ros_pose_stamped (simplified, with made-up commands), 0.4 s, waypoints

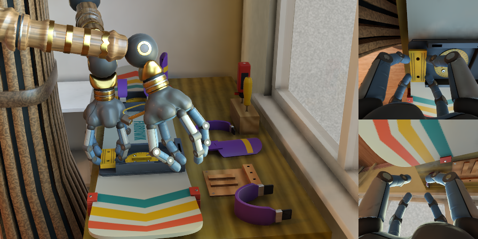R 363 -458 188, 37 -29 -88, 85 49 20, 60, tips 0 -40 179, 40 0 179, 0 40 179, -40 0 179. L 154 -189 75, 0 1 -100, 71 70 0, 61, tips 0 40 178, 41 -1 178, 0 -41 178, -40 0 178. Base. Camera 233 -1559 743, 9 92 -38, 99 -10 -1
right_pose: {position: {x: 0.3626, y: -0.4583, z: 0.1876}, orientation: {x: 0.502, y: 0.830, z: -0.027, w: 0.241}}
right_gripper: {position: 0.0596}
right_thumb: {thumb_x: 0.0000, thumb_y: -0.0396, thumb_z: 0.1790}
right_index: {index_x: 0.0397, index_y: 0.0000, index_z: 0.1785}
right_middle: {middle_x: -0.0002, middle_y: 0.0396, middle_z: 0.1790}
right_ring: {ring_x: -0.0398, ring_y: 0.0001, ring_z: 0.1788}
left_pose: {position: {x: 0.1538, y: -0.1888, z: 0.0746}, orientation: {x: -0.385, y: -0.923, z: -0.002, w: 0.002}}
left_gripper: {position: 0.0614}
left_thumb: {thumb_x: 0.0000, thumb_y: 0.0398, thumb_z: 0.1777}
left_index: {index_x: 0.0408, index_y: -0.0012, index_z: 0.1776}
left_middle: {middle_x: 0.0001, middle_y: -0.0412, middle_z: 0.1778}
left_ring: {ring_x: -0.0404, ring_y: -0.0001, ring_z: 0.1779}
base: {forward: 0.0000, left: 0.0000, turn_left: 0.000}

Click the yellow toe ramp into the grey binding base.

right_pose: {position: {x: 0.3627, y: -0.4584, z: 0.1876}, orientation: {x: 0.502, y: 0.830, z: -0.027, w: 0.240}}
right_gripper: {position: 0.0595}
right_thumb: {thumb_x: 0.0000, thumb_y: -0.0394, thumb_z: 0.1790}
right_index: {index_x: 0.0392, index_y: 0.0000, index_z: 0.1785}
right_middle: {middle_x: -0.0004, middle_y: 0.0397, middle_z: 0.1789}
right_ring: {ring_x: -0.0395, ring_y: 0.0003, ring_z: 0.1788}
left_pose: {position: {x: 0.1540, y: -0.1883, z: 0.0695}, orientation: {x: -0.385, y: -0.923, z: -0.002, w: 0.002}}
left_gripper: {position: 0.0459}
left_thumb: {thumb_x: 0.0000, thumb_y: 0.0308, thumb_z: 0.1747}
left_index: {index_x: 0.0268, index_y: 0.0028, index_z: 0.1726}
left_middle: {middle_x: -0.0039, middle_y: -0.0272, middle_z: 0.1728}
left_ring: {ring_x: -0.0274, ring_y: -0.0041, ring_z: 0.1729}
base: {forward: 0.0000, left: 0.0002, turn_left: 0.000}
